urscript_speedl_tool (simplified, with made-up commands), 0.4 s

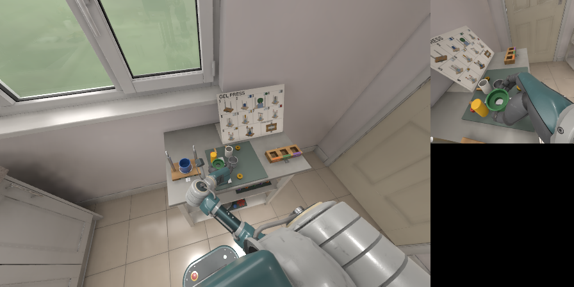R 16 626 367, -12 63 76, 99 1 15, 53, tips 15 13 124, 24 81 125, 6 80 125, -10 43 56, -22 42 51. Base. Head -26 51. Camera 736, 0 78 63, 100 0 0

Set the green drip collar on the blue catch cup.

speedl(in_tool([0.023, -0.222, 0.004, 0.01, 0.00, -0.01]), a=5)
rq_move(155)
set_thumb([0.000, 0.000, 0.000])
set_index([0.000, 0.000, 0.000])
set_middle([0.000, 0.000, 0.000])
set_ring([0.000, 0.000, 0.000])
set_little([0.000, 0.000, 0.000])
set_base([0.000, 0.000, 0.000])
set_head([0.00, 0.00])
